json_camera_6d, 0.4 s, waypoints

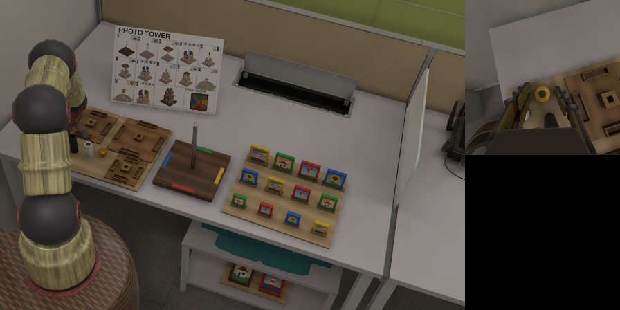R -625 -52 1913, -43 44 79, 54 -58 62, 54. Base. Camera 1454, 9 -68 -73
{"arm": {"position": [-0.625, -0.052, 1.913], "rotation": [-0.724, -0.690, -0.012, 0.538, -0.575, 0.616], "gripper": 0.054}, "base": [0.000, 0.000, 0.000]}

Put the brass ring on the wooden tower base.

{"arm": {"position": [-0.625, -0.052, 1.913], "rotation": [-0.724, -0.690, -0.012, 0.537, -0.575, 0.617], "gripper": 0.024}, "base": [0.000, 0.000, 0.000]}
